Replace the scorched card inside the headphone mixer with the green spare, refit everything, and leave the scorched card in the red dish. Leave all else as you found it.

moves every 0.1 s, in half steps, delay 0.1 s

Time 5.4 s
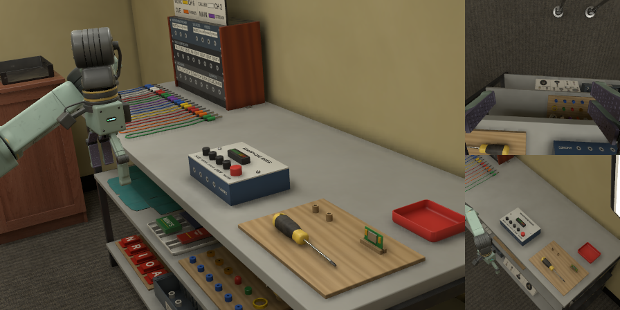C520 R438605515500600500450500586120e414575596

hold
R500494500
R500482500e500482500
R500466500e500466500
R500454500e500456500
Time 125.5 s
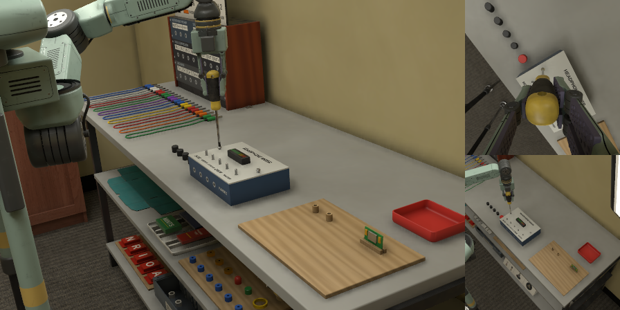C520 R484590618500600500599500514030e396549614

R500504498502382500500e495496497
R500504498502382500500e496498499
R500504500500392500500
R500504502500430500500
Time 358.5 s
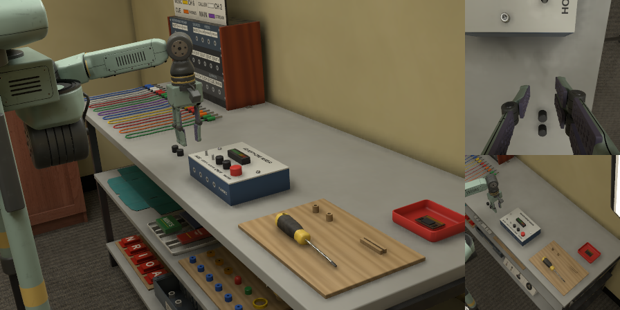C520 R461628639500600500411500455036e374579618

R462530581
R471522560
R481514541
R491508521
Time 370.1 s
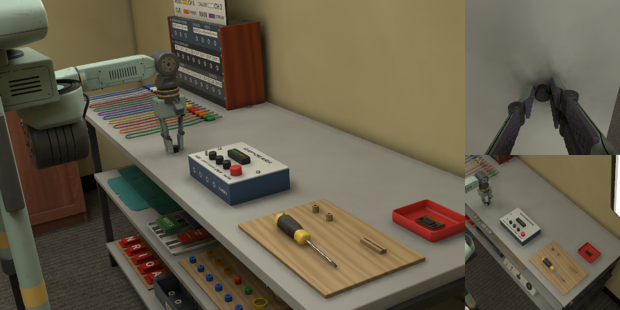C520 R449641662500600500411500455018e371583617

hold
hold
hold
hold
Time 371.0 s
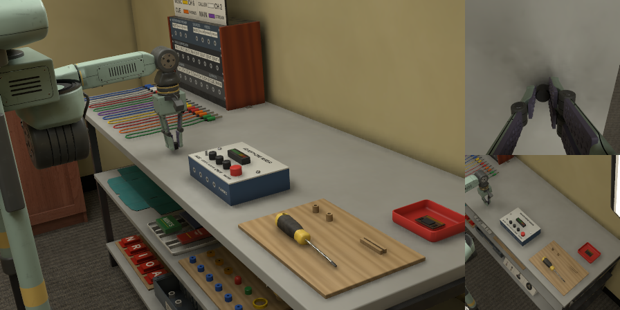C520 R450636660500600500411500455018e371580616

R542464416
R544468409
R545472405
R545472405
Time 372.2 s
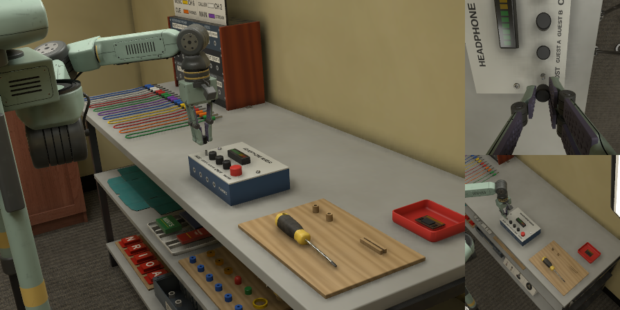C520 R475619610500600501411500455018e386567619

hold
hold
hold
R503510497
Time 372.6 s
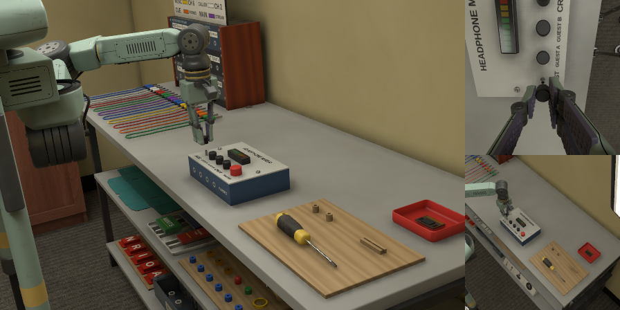C520 R475619610500600500411500455018e386567619

R504520493
R504522493
R501518496
R500516498
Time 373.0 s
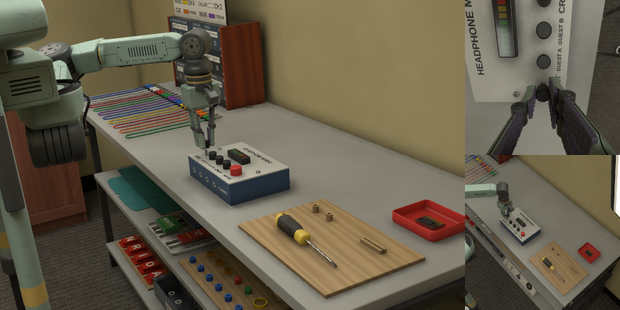C520 R476622609500600500411500455018e387568619

R500516500
R500512500
hold
hold
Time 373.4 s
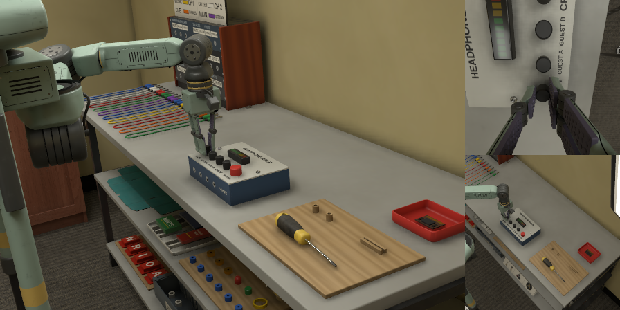C520 R476625608500600500411500455018e387570620

hold
R500508502
R500516500
R500520500
R500526500
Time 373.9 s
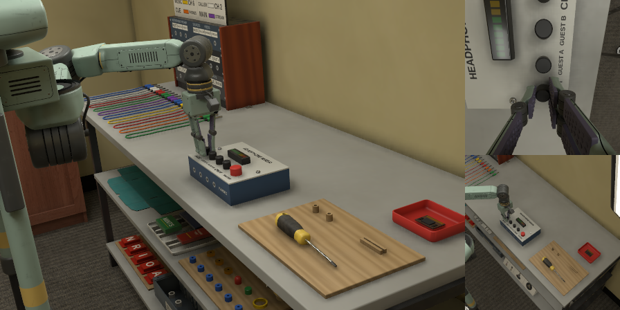C520 R476626608501600501411501455018e387570620

R500526502
R500526502499500502500
hold
hold
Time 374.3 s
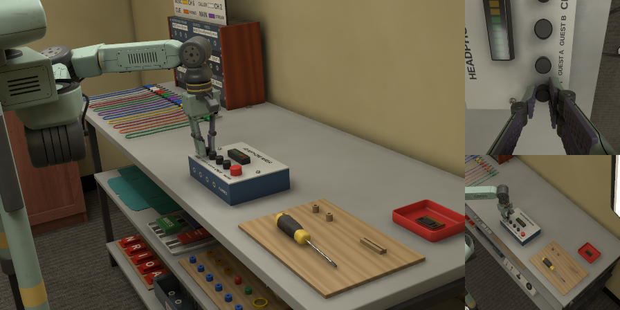C520 R476626608501600501411501455018e387570620

R500518502
R500510502
R500504502
R500498500
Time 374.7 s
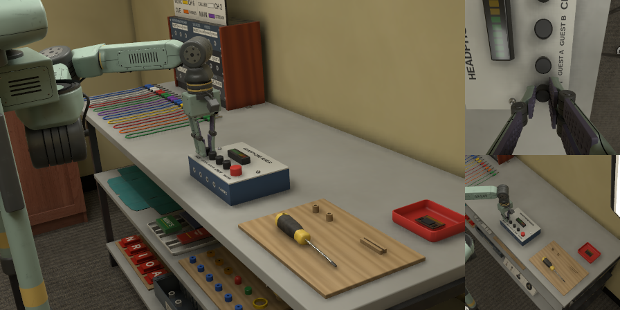C520 R476626608500600500411500455017e387570620

R500496500
hold
hold
R500496502500500500518
hold
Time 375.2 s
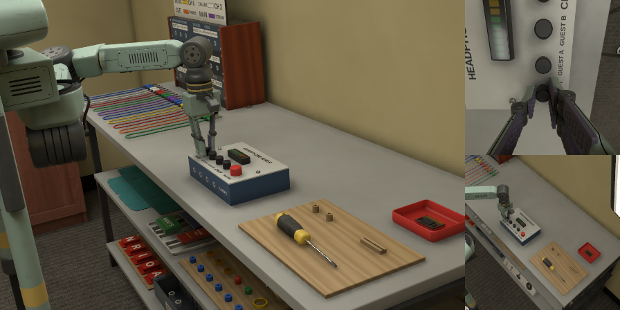C520 R476626608500600500411500455018e386570620

hold
hold
hold
hold
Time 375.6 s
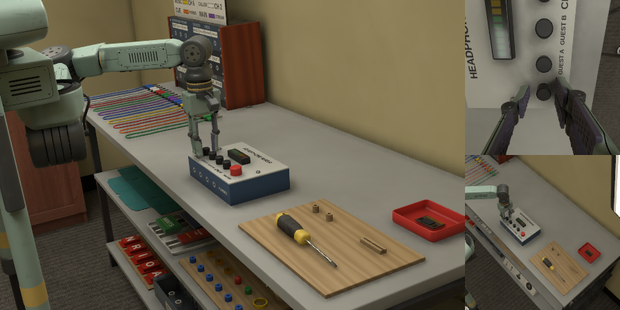C520 R476626609500600500411500455036e387570620

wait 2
R500484498
R500466498
R497444495
R492424492500500500524
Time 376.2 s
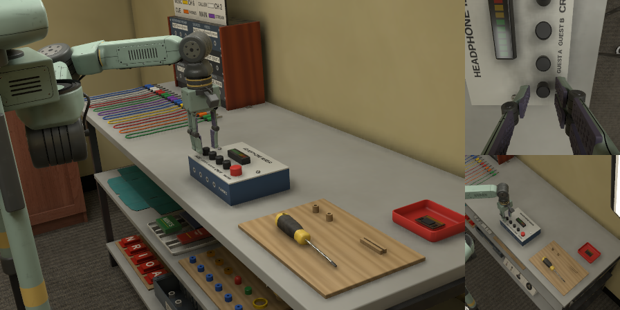C520 R476622608500600500411500455036e387568620

R484412485
R478412478
R478416476
R480424476
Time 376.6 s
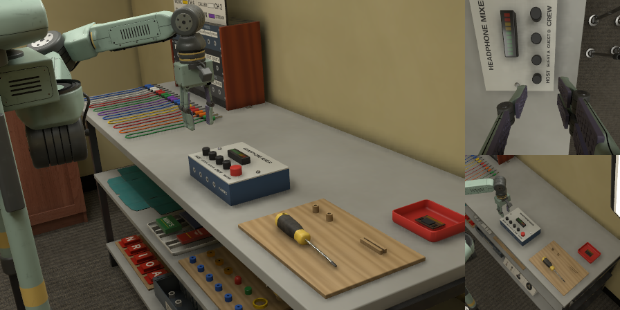C520 R472602604501600501411501455052e384558616

R486444483
R489464490
R495482495
hold
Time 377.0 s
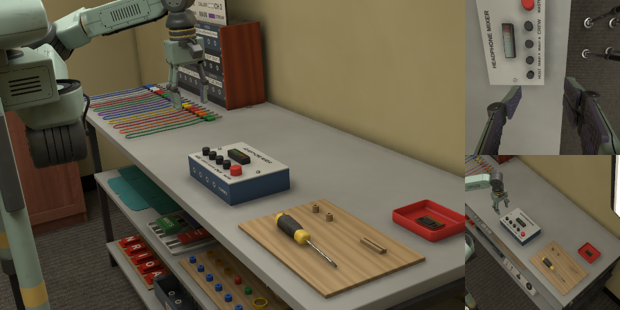C520 R469591601501600501411501455060e383554614

hold
hold
hold
hold
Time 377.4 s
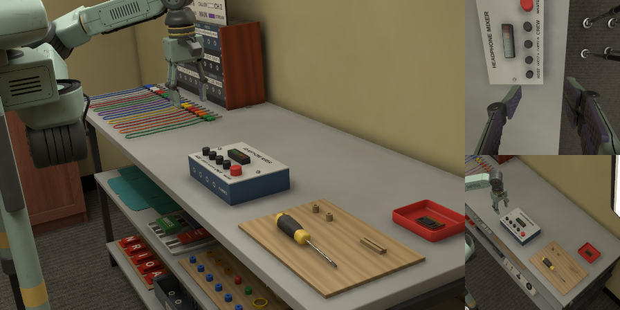C520 R469591601500600500411500455060e383554614

hold
hold
hold
hold
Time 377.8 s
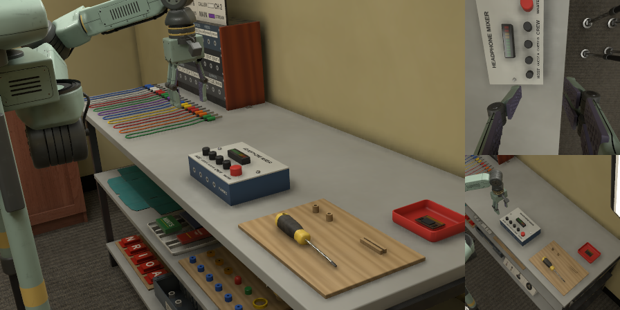C520 R469591601500600500411500455060e383554614

done
